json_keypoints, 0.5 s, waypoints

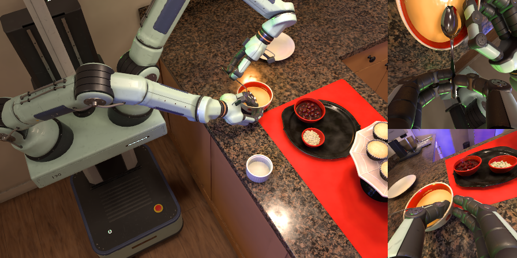R 300 571 974, -4 83 -55, 92 -19 -35, 2, tips 0 -15 177, 15 10 178, -15 10 178. L 166 542 1046, -6 -64 -76, 75 -53 39, 2, tips 0 14 159, 15 -9 160, -15 -11 159. Camera 978 26 2047, -54 23 -81, 45 89 -4
{"right": {"points": [304.6, 470.8, 1040.4, 290.0, 573.1, 978.4, 310.3, 568.9, 970.5], "thumb": [0.0, -14.8, 176.9], "index": [15.2, 10.0, 178.1], "middle": [-15.2, 9.9, 178.1]}, "left": {"points": [173.7, 619.4, 1137.7, 174.2, 536.6, 1050.2, 157.7, 548.3, 1041.8], "thumb": [0.0, 14.4, 158.5], "index": [15.2, -8.9, 160.2], "middle": [-15.2, -11.0, 159.0]}}

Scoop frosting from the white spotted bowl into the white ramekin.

{"right": {"points": [304.6, 471.1, 1039.5, 290.9, 573.1, 977.0, 309.2, 569.3, 970.0], "thumb": [0.0, -6.2, 173.5], "index": [15.2, 3.6, 175.6], "middle": [-15.2, 3.5, 175.6]}, "left": {"points": [172.6, 620.2, 1107.3, 173.4, 539.2, 1018.3, 158.4, 550.0, 1010.6], "thumb": [0.0, 11.9, 157.0], "index": [15.2, -7.7, 160.9], "middle": [-15.2, -8.1, 158.1]}}
